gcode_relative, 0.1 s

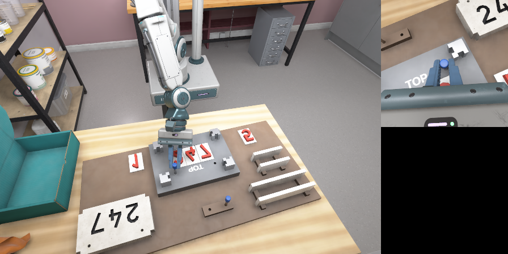R 592 -73 96, 62 -17 -76, -26 -97 0, 14. Base. Camera 953 -95 702, -64 13 -76, 20 98 0

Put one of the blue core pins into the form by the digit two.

G91 G1 X-0.1 Y0.0 Z-1.7 A0.0 B0.0 C0.0 S0.0
